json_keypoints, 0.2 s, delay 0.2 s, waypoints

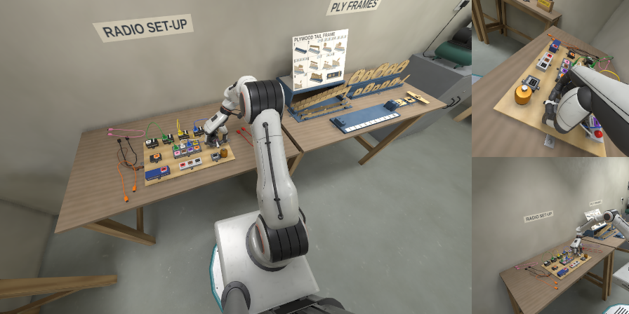R 604 96 16, -22 -3 -98, -10 99 0, 0, tips 25 51 155, 26 80 156, 9 64 89, -14 61 80, -31 59 72. Base. Camera 12 138 715, 57 -14 -81, -25 -97 0
{"arm": {"points": [630.4, 99.3, 132.8, 605.3, 86.0, 15.8, 603.2, 106.0, 15.7], "thumb": [25.2, 50.8, 154.6], "index": [25.9, 80.4, 155.7], "middle": [9.2, 64.1, 88.6], "ring": [-14.4, 60.9, 79.6], "little": [-31.0, 59.0, 72.4]}, "base": [0.0, 0.0, 0.000]}

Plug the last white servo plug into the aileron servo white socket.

{"arm": {"points": [632.2, 99.4, 126.5, 607.1, 86.2, 9.5, 605.0, 106.1, 9.4], "thumb": [24.7, 57.0, 152.4], "index": [27.4, 74.1, 153.3], "middle": [9.2, 64.2, 88.6], "ring": [-14.8, 60.7, 79.8], "little": [-30.4, 58.9, 72.5]}, "base": [-0.3, -0.2, 0.000]}
